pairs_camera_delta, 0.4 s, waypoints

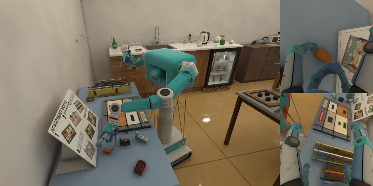R -121 -255 1459, 13 90 -42, -94 24 23, 126, tips 0 -73 123, 72 0 123, 0 72 123, -72 0 123. L -182 296 840, -22 96 -18, -29 -24 -93, 72, tips 0 102 102, 35 0 123, 0 17 79, -35 0 123. Base. Camera 681, -2 -89 -46

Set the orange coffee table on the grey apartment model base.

R: position x=+0 y=+0 z=+0 | L: position x=+0 y=+18 z=+10 rotation rx=+0.0 ry=-0.1 rz=+0.0 grip=-1 thumb thumb_x=+0 thumb_y=+0 thumb_z=+0 index index_x=+0 index_y=+0 index_z=+0 middle middle_x=+0 middle_y=+0 middle_z=+0 ring ring_x=+0 ring_y=+0 ring_z=+0
